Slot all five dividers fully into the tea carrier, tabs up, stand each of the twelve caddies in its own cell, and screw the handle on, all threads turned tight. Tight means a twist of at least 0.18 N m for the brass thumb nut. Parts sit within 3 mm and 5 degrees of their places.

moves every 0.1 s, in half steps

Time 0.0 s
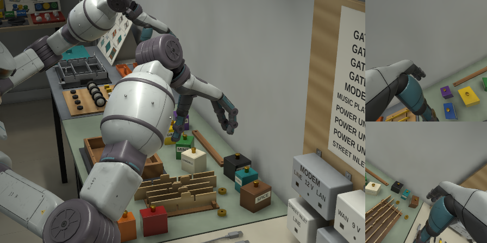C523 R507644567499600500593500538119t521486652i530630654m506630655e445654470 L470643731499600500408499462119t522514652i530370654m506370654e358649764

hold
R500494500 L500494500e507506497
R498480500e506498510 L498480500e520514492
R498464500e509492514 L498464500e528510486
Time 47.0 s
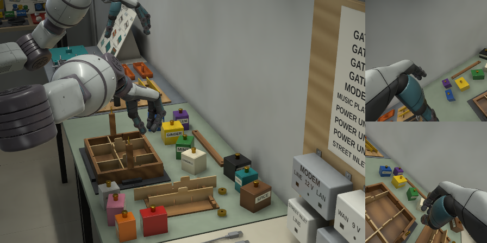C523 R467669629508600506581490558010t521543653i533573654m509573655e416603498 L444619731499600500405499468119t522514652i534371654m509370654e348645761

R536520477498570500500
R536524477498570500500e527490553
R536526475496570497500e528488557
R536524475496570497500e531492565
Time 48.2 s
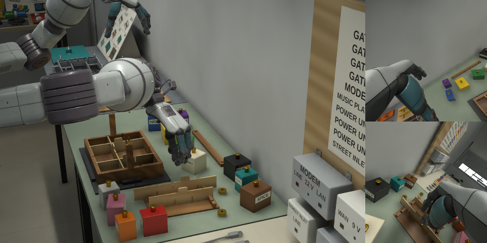C523 R491687611505600492552491415010t521543653i533573654m509573655e432607535 L444619731499600500405499468119t522514652i534371654m509370654e348645761

R529538480498558502500e515514561
R520530487498540500500e512516544
R511522492498524500500e506506529
R505512495e502496516
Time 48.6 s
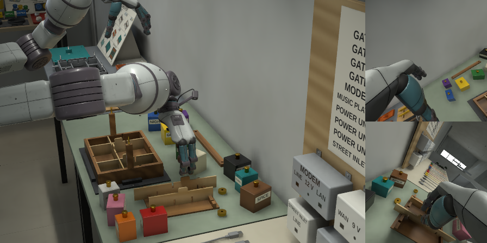C523 R495693608502600490527490404010t521543653i533573654m509573655e434609544 L444620731499600500405499468119t522514652i534371654m509370654e348645761

Re501498508
hold
hold
R500510500
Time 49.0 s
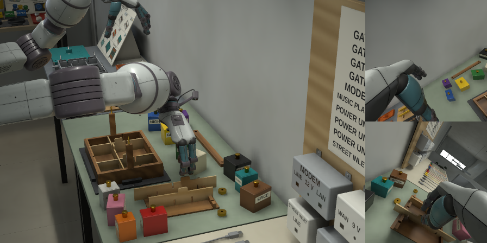C523 R495693608502599490527490404010t521543653i533573654m509573655e434608545 L444619731499600500405499468119t522514652i534371654m509370654e348645761

R500518498500502500500
R501522496
R500522498
R500520498
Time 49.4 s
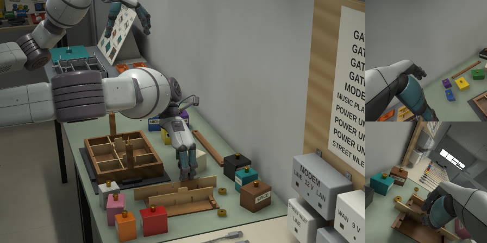C523 R495698608502599490527490404010t521543653i533573654m509573655e435611545 L444619731499600500405499468119t522514652i534371654m509370654e348645761

R500516498
R500510498
hold
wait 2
Rt500504500i500497500m500496500
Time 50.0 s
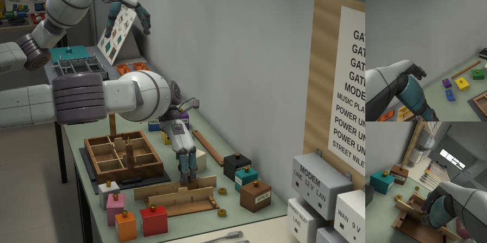C523 R495700607502599490527490404010t521543653i533573654m509573655e435612545 L444619731499600500405499468119t522514652i534371654m509370654e348645761

Rt500506500i500495500m500495500
Rm500495500
Rt500506500i500495500m500494500
Rt500500499i500495500m500500499
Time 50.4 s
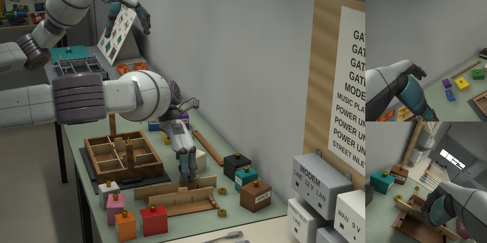C523 R495700607502599490527490404002t521547654i534569655m509569655e435612545 L444619731499600500405499468119t522514652i534371654m509370654e348645761

Rt500505498i500499499m500498498
Rt501509497i499498499m500497498
Rt501513496i499498498m500495498
R500490500
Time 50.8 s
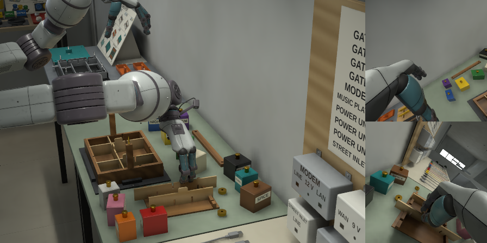C523 R495700607502599490527490404000t522548653i534569655m509568655e435612545 L444619731499600500405499468119t522514652i534371654m509370654e348645761

R500472500t501510497i499496498
R500456500e494474497
R498450500e493470495
R499444508500496500500e494470501
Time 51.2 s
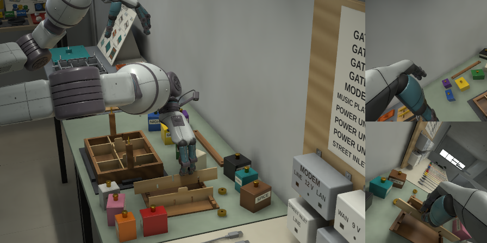C523 R495692607502599490527490404000t522548653i533569654m509568655e434608544 L444619731499600500405499468119t522514652i534371654m509370654e348645761

R499442518500492500500e493466507
R495444546500478500500e488442527
R486454579500458500500e486438536
R474462603500442498500e489454533
